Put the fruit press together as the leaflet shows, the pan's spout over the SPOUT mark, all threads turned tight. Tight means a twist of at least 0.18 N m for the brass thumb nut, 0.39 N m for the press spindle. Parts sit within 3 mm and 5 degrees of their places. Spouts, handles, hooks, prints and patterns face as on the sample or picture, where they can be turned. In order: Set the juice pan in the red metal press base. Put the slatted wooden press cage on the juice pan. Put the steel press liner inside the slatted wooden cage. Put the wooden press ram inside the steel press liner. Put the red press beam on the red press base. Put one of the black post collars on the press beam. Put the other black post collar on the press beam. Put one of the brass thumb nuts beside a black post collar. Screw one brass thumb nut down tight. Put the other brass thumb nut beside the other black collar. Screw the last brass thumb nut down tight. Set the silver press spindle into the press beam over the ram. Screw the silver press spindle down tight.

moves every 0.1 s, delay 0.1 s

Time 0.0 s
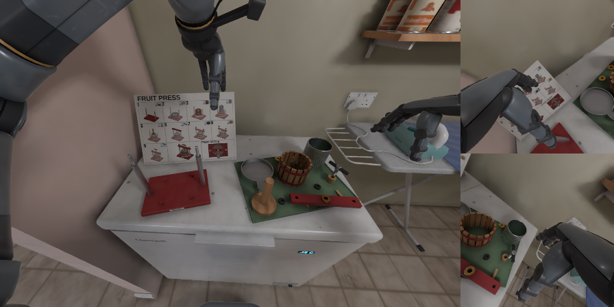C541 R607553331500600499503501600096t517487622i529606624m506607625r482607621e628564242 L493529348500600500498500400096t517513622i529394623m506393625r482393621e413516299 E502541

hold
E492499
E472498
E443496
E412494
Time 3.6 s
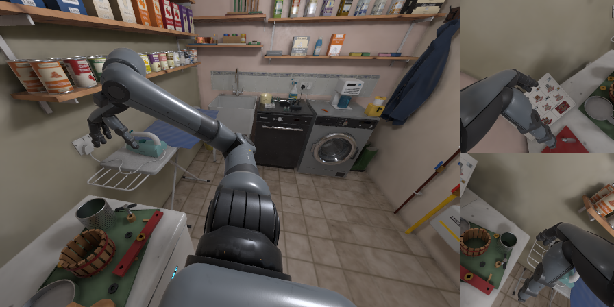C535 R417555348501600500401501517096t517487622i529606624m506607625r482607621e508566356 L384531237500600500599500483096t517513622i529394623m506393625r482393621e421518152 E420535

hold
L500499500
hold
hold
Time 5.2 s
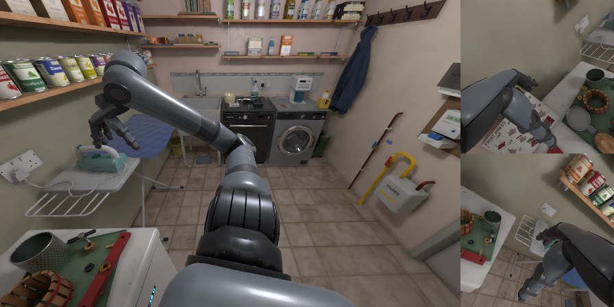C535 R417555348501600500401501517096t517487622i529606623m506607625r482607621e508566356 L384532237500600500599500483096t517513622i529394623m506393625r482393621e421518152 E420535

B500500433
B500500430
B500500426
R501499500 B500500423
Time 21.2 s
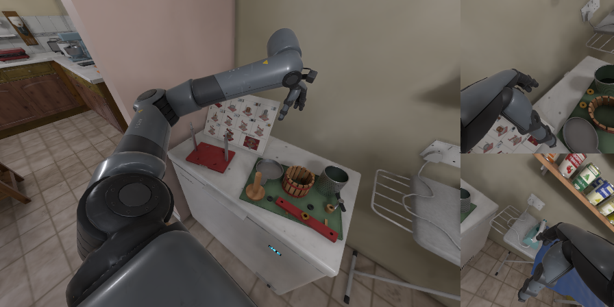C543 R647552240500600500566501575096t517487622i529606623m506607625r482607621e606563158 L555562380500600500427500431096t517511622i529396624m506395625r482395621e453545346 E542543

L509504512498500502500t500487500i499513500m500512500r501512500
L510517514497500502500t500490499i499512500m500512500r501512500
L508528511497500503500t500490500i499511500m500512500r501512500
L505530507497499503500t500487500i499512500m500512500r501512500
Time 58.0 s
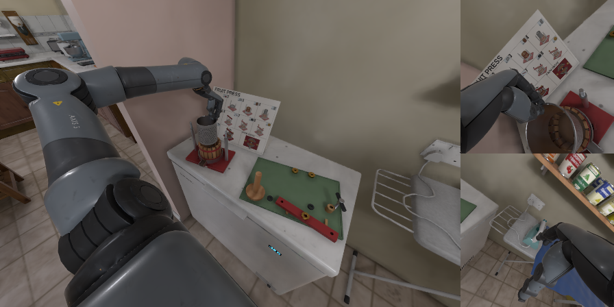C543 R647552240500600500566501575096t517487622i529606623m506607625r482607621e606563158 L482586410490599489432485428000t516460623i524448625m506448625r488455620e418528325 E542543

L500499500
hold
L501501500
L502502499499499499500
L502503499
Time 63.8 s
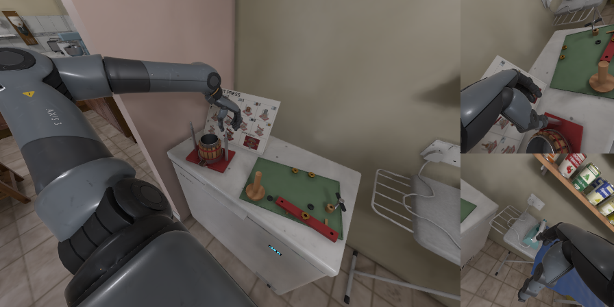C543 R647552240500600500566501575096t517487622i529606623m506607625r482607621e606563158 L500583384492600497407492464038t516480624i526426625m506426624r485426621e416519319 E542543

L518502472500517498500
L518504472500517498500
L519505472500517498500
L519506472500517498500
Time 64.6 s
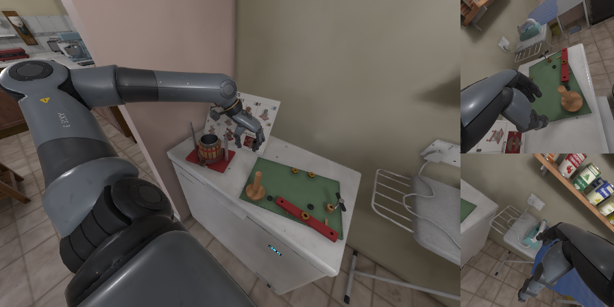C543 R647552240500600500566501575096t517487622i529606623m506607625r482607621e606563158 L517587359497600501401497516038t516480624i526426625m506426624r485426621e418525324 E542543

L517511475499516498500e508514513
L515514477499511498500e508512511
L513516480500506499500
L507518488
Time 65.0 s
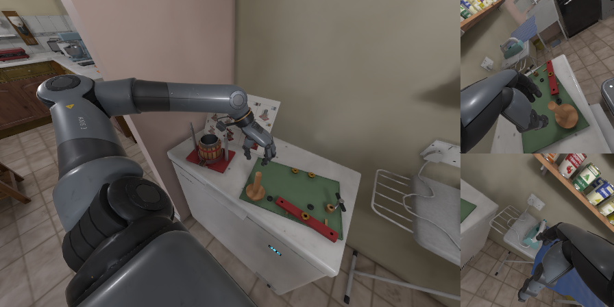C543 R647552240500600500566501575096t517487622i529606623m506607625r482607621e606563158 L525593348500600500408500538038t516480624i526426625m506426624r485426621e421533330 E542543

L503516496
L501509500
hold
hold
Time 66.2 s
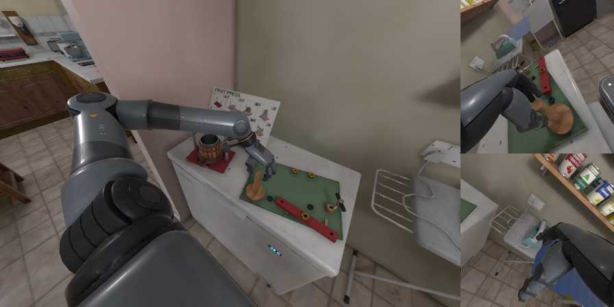C543 R647552240500600500566501575096t517487622i529606623m506607625r482607621e606563158 L528610345500600500409500541038t516480624i526426625m506426624r485426621e424542333 E542543

hold
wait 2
Lt500497500i500503500m500502500r500503500
Lt500495500i500505500m500505500r500505500
hold
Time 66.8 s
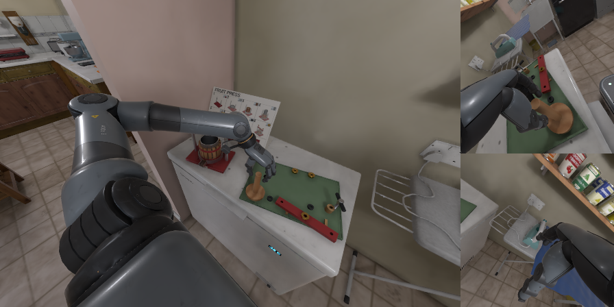C543 R647552240500600500566501575096t517487622i529606623m506607625r482607621e606563158 L528611345500600500409500541038t516480624i526426625m506426624r485426621e424542333 E542543

Lt500495500i500505500m500505500r500505500
Lt500496500i500505500m500505500r500505500
Lt500496500i500505500m500505500r500505500
Lt500496500i500505500m500505500r500505500
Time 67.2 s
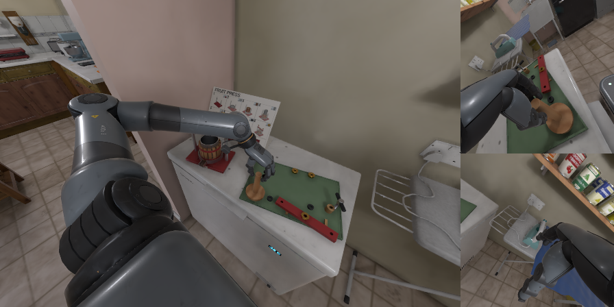C543 R647552240500600500566501575096t517487622i529606623m506607625r482607621e606563158 L528611345500600500409500541025t516474624i525433625m506432624r486432621e424542333 E542543

Lt500496500i500505500m500505500r500505500
Lt500496500i500501500m500505500r500505500
Lt501494499i500504499m500501500r500505500
Lt503479493i499512496m500505498
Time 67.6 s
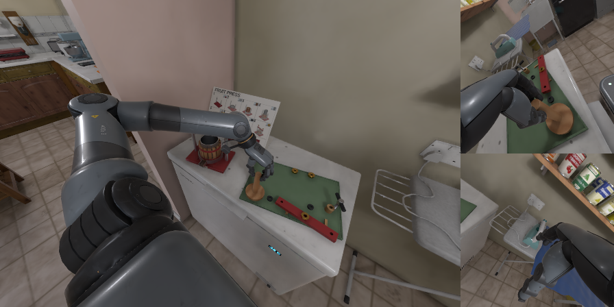C543 R647552240500600500566501575096t517487622i529606623m506607625r482607621e606563158 L528611345500600500409500541019t516472624i525436625m506437625r486439621e424542333 E542543

Lt503472489i499516494m500507496
hold
L500500499t504473489i499518494m500510496r500502500
Lt505473489
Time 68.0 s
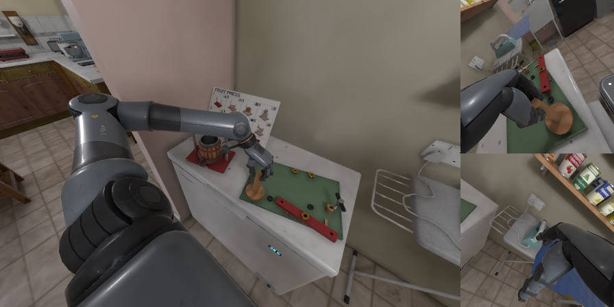C543 R647552240500600500566501575096t517487622i529606623m506607625r482607621e606563158 L528611345500600500409500541015t516468623i525437625m506437624r486442621e424542333 E542543

Lt505472489i498519493
Lm500511496
L500499500t505471487i498520492
L499490500t506470487
L497480502t506469487m500512495
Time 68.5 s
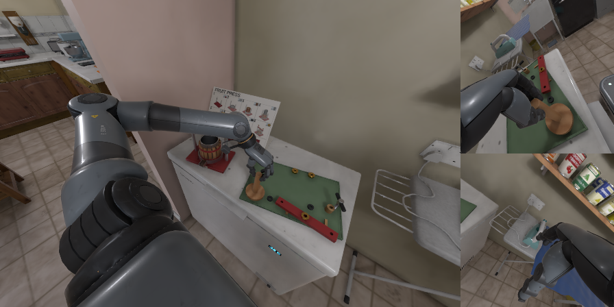C543 R647552240500600500566501575096t517487622i529606623m506607625r482607621e606563158 L528611345500600500409500541015t515468623i525437625m506437625r487444621e424542333 E542543

L489473506500499500500t507466484i498523491m500513494
L478471510t507465483i498524490m500514494
L468473514500498500500
L463475518500497500500
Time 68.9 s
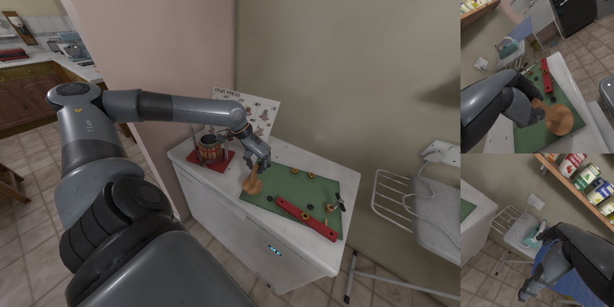C543 R647552240500600500566501575096t517487622i529606623m506607625r482607621e606563158 L522601348500600500408500540015t515468623i525437625m506437625r487444621e420534329 E542543

L462476520499497500500
L462476522499497500500
L463476524500497500500
L465476526500497500500
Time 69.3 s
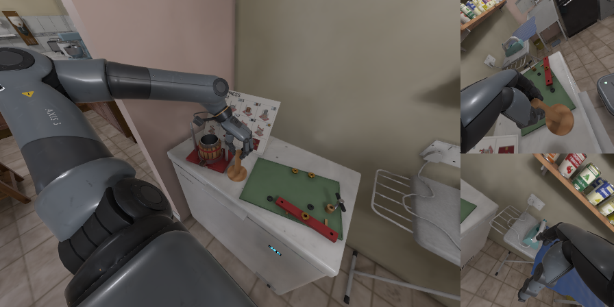C543 R647552240500600500566501575096t517487622i529606623m506607625r482607621e606563158 L506590356501600500407501536014t515468623i525437625m506437625r487444621e416517317 E542543

L467476528500497501500
L469475530500496501500
L472475533
L475476536500497500500
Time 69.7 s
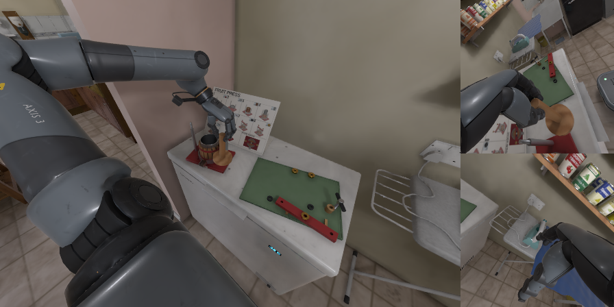C543 R647552240500600500566501575096t517487622i529606623m506607625r482607621e606563158 L491579368501600500405501531014t515468623i525437625m506437625r487444621e415512312 E542543

L479476538500497500500
L481477539500497501500
L483479540500497501500
L485483538500497500500
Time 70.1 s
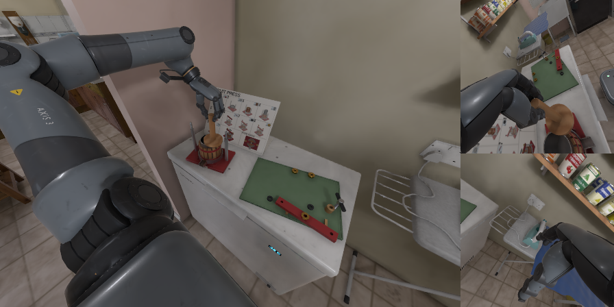C543 R647552240500600500566501575096t517487622i529606623m506607625r482607621e606563158 L481569385501600500404501527014t515468623i525437625m506437625r487444621e416518318 E542543

L487496533
L489509527
L494520517
L498526508
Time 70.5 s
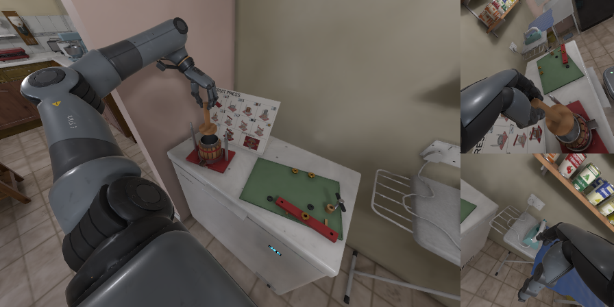C543 R647552240500600500566501575096t517487622i529606623m506607625r482607621e606563158 L475567399501600499403501524014t515468623i525437625m506437625r487444621e421529328 E542543

L499524502t508465484
L499517500
L500508499
hold
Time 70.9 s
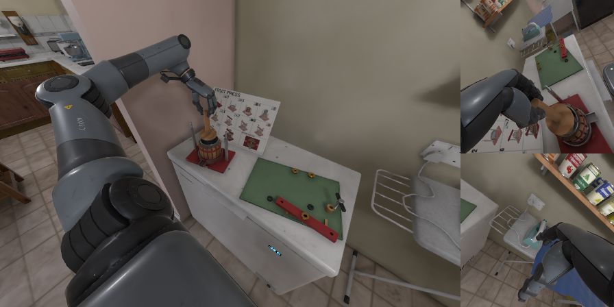C543 R647552240500600500566501575096t517487622i529606623m506607625r482607621e606563158 L474577402501600499403501524015t516468623i525437625m506437625r487444621e421532329 E542543

L500500500
hold
hold
L500500499
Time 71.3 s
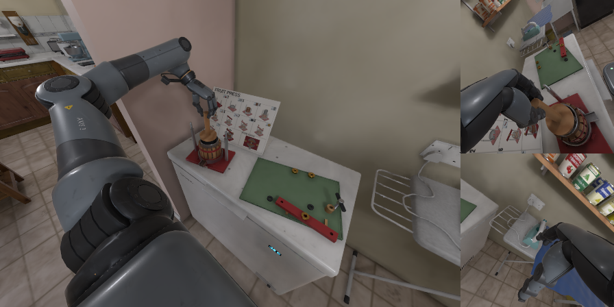C543 R647552240500600500566501575096t517487622i529606623m506607625r482607621e606563158 L474578402501600500403501524015t516468623i525437625m506437625r487444621e421532329 E542543

L501502498
L501504498500499500500
L500504499
L500503499
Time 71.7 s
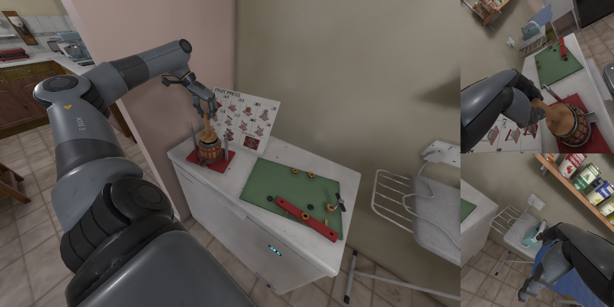C543 R647552240500600500566501575096t517487622i529606623m506607625r482607621e606563158 L474579401501600500403501523015t516468623i525437625m506437625r487444621e420532328 E542543

L500504499
L500504500
L500504500
L500504499
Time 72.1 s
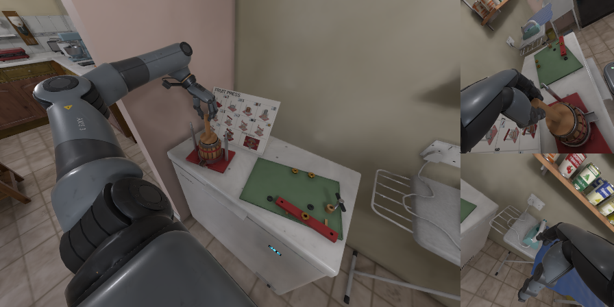C543 R647552240500600500566501575096t517487622i529606623m506607625r482607621e606563158 L474581401501600500403501523015t516468623i525437625m506437625r487444621e420532328 E542543

L500504499
hold
Lm500514493
hold
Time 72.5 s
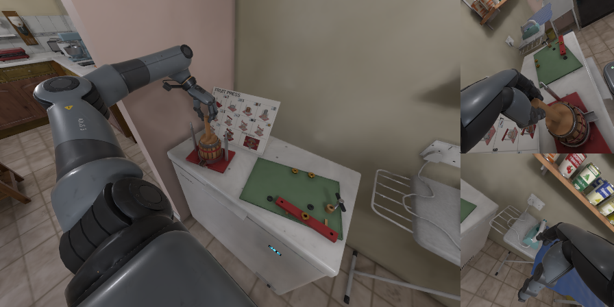C543 R647552240500600500566501575096t517487622i529606623m506607625r482607621e606563158 L474583401501600500403501523015t516468623i525437625m506437625r487444621e420532328 E542543

hold
L500509500
L500519500
L500527500
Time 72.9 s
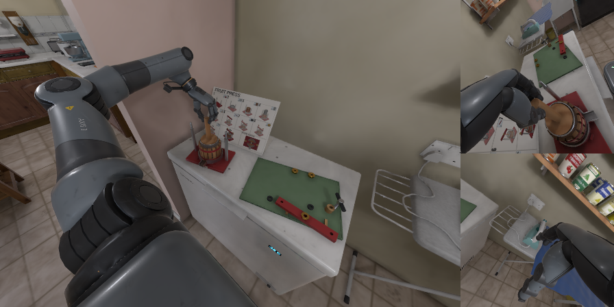C543 R647552240500600500566501575096t517487622i529606623m506607625r482607621e606563158 L474586401501600500403501523015t516468623i525437625m506437625r487444621e420532329 E542543

L500529500
L500529499500500499500
L500527499
L499522500
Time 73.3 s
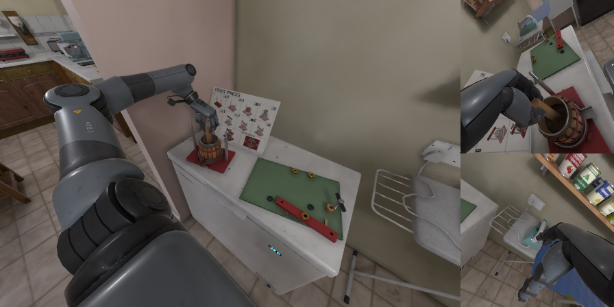C543 R647552240500600500566501575096t517487622i529606623m506607625r482607621e606563158 L474599401501600499403502523015t516468623i525437625m506437624r487444621e420536329 E542543

L500518500
L500514500
L500509500
L500504499
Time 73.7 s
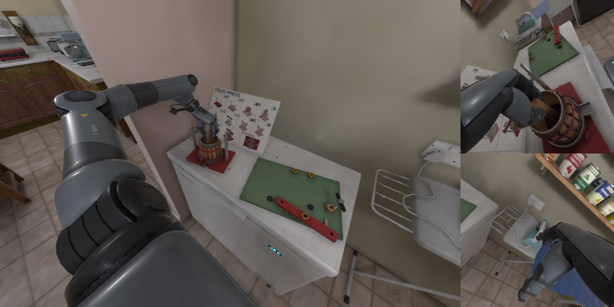C543 R647552240500600500566501575096t517487622i529606623m506607625r482607621e606563158 L474607401501600499403502523015t516468623i525437625m506437624r487444621e421539330 E542543

Le501496500
hold
hold
L500500500t506473489i498519493m500511495
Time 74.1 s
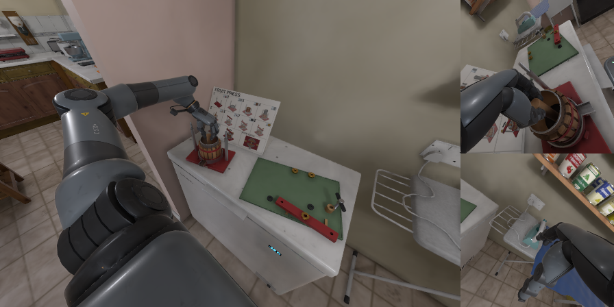C543 R647552240500600500566501575096t517487622i529606623m506607625r482607621e606563158 L474607401502600500403502523015t516468623i525437625m506437624r487444621e421539331 E542543

Lt502490497i499507498m500504498
Lt500501500i500499500m500499500r500499500
Li500499500r500498500
Lt500501500i500498500m500498500r500497500
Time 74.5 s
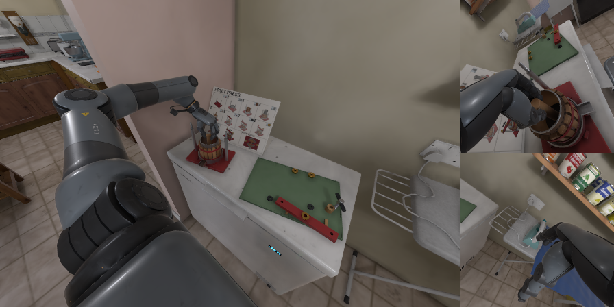C543 R647552240500600500566501575096t517487622i529606623m506607625r482607621e606563158 L474607401501600500403502523018t517470623i525435625m506436625r487443621e421539330 E542543

Lt500501500i500498500m500498500r500497500
Lt500506500i501495500m500494500r499493500
Lt500512500i501490500m500489500r499485500
Lt500510500i501493500m500492500
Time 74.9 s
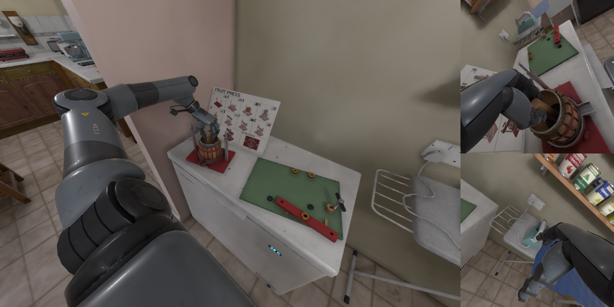C543 R647552240500600500566501575096t517487622i529606623m506607625r482607621e606563158 L474607401501600500403502523026t517474623i525432625m506432625r486438621e421539330 E542543

Lt500505500
hold
Lr500499500
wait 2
L500489500t500502500i500498500m500498500r500497500
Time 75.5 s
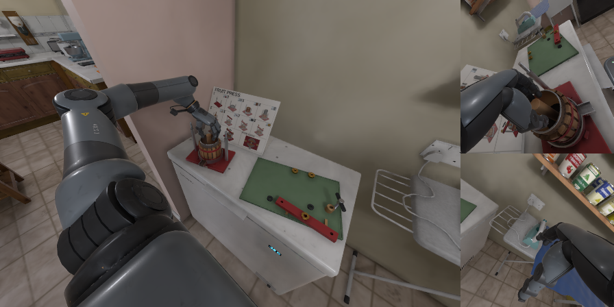C543 R647552240500600500566501575096t517487622i529606623m506607625r482607621e606563158 L474607401501600500403501523039t517481623i526426625m506425625r485426621e421539331 E542543

L500477500t500503500i500497500
L501467499m500498500
L504461497
L511461493
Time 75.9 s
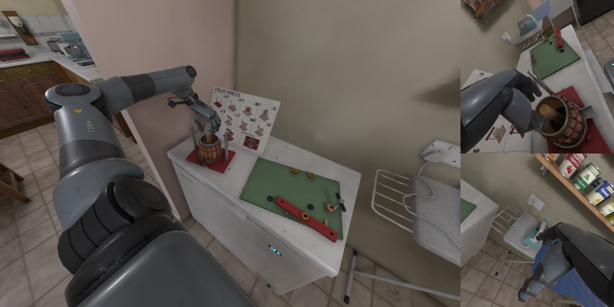C543 R647552240500600500566501575096t517487622i529606623m506607625r482607621e606563158 L474596401502600500403502523044t516483623i526423625m506423625r485423621e420536329 E542543

L520468488
L530480482500496500500
L537491477500491501500
L541499475499489500500
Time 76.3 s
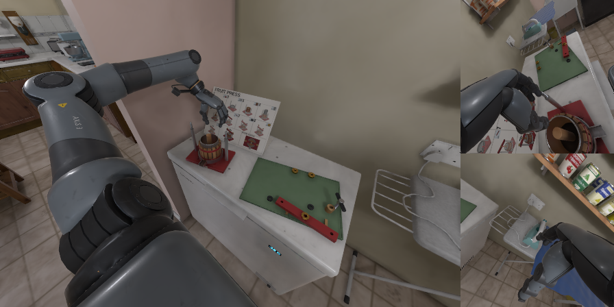C543 R647552240500600499566501575096t517487622i529606623m506607625r482607621e606563158 L485584395501600500402501519044t516484623i526423625m506423625r485423621e419530327 E542543

L543503474500488500500
L544505474500487500500
L544505473500486500500
L543507473500486500500
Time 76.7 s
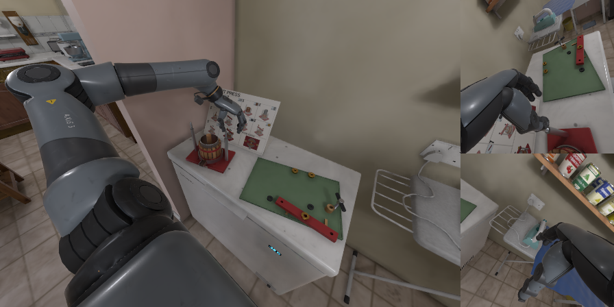C543 R647552240500600499566501575096t517487622i529606623m506607625r482607621e606563158 L504585384500600500400500500044t516484623i526423625m506423625r485423621e418526324 E542543

L542508472500487499500
L541509471500487499500
L540511469500487500500
L539513468500487500500
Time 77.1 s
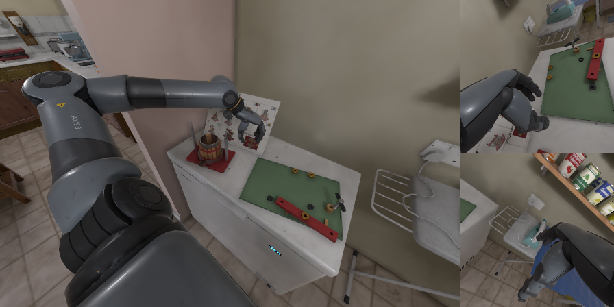C543 R647552240500600500566501575096t517487622i529606623m506607625r482607621e606563158 L523589371500600500402500479044t516484623i526423625m506423625r485423621e419529327 E542543

L537514467500487500500e514525517
L535516467500486500500
L534517466500486499500
L531518465500487499500
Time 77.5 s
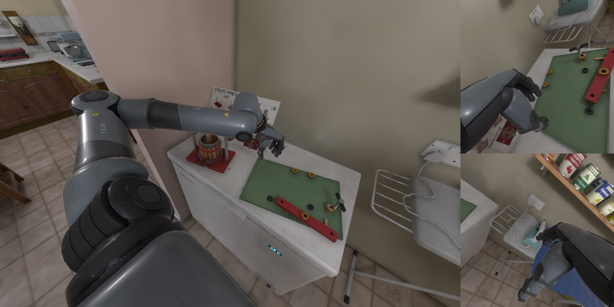C543 R647552240500600500566501575096t517487622i529606623m506607625r482607621e606563158 L539596356499600500408499460044t516484623i526423625m506423625r485423621e426541334 E542543

L530519465501487500500
L529520464501486500500
L529521464500487500500
L529521464500487500500
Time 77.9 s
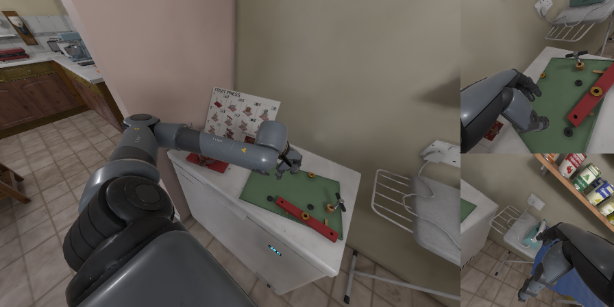C543 R647552240500600499566501575096t517487622i529606623m506607625r482607621e606563158 L553605340500600500418500442044t516484623i526423625m506423625r485423621e440559341 E542543

L528521464500487500500e549532501
L528521464500487500500e550528497
L526521466500488500500e548526493
L522522471500492500500
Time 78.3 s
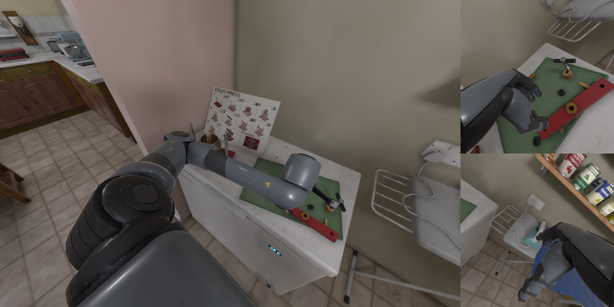C543 R647552240500600499566501575096t517487622i529606623m506607625r482607621e606563158 L565614324499600500432499427044t516484623i526423625m506423625r485423621e461574342 E542543

L516522479500496500500
L508520489
L502518496
L500510499
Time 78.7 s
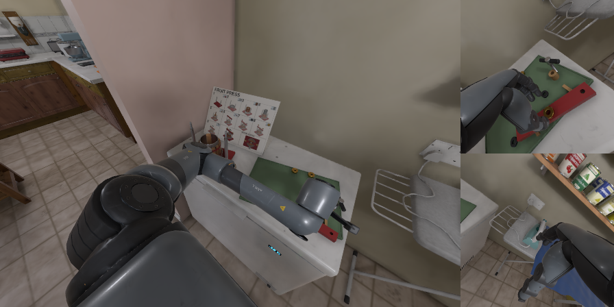C543 R647552240500600500566501575096t517487622i529606623m506607625r482607621e606563158 L571623316499600500436499423044t516484623i526423625m506423625r485423621e473582338 E542543

L500503500
hold
hold
L500509500501500499500
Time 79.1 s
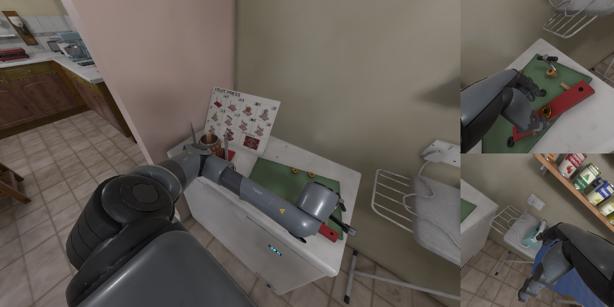C543 R647552240500600500566501575096t517487622i529606623m506607625r482607621e606563158 L571625316499600500436499423044t516484623i526423625m506423625r485423621e473583338 E542543

L500519500
L500522500
L500519500e498504497
L500515500e498502498
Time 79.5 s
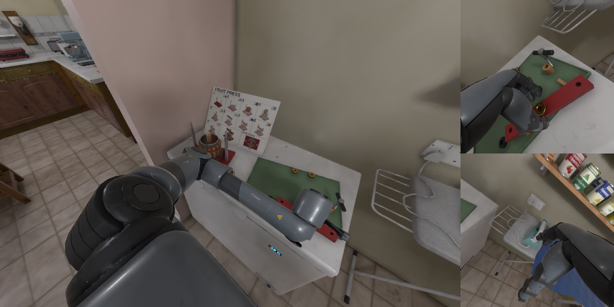C543 R647552240500600500566501575096t517487622i529606623m506607625r482607621e606563158 L572633316500600501436500423044t516484623i526423625m506423625r485423621e473586336 E542543

L500512499e499502499
hold
L500501500
hold
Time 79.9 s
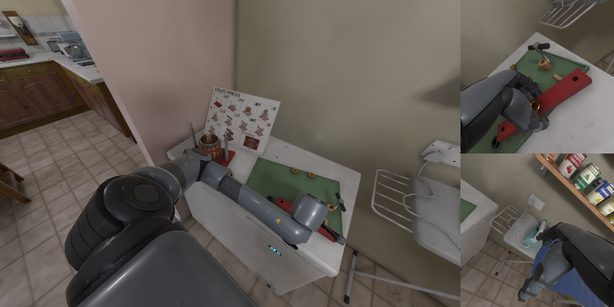C543 R647552240500600500566501575096t517487622i529606623m506607625r482607621e606563158 L572637316500600501436501423044t516484623i526423625m506423625r485423621e472587336 E542543

hold
Lt500494500i499506500m500506500r500505500
hold
Li499507500r500505500
Lt500496500i499507500m500506500r500505500
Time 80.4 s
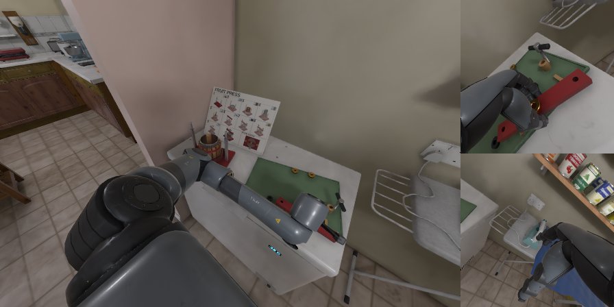C543 R647552240500600500566501575096t517487622i529606623m506607625r482607621e606563158 L572637316500600501436501423035t517479624i526428625m506428625r485427621e472586336 E542543

Lt500496500i499507500m500506500r500505500
Lt500501500i500502499m500506500r500505500
Lt501486497i499509497m500503498r501507500
Lt503471491i499516495m500506497r500503499
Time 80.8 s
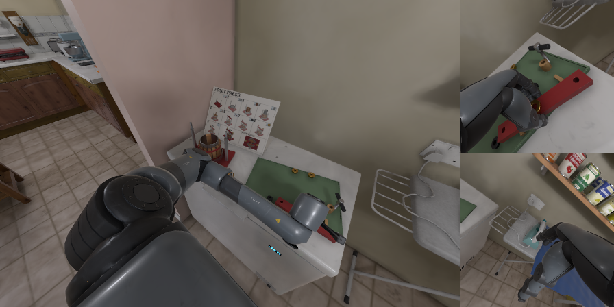C543 R647552240500600500566501575096t517487622i529606623m506607625r482607621e606563158 L572637316500600501436501423031t516480624i525432625m506432625r486432621e472586336 E542543

Lt505459483i498522492m500509495r500505498
Lt505460484r500506498
Li498523492m500511496r500505499
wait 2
L500489500r500506498
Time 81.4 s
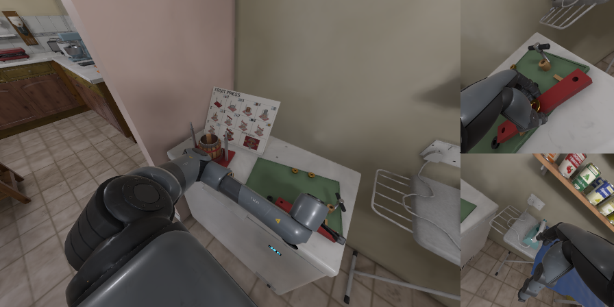C543 R647552240500600500566501575096t517487622i529606623m506607625r482607621e606563158 L572637316500600501436501423027t517476623i525433625m506432624r486432621e472586336 E542543

L499477501
L499466502
L497461503
L494461508
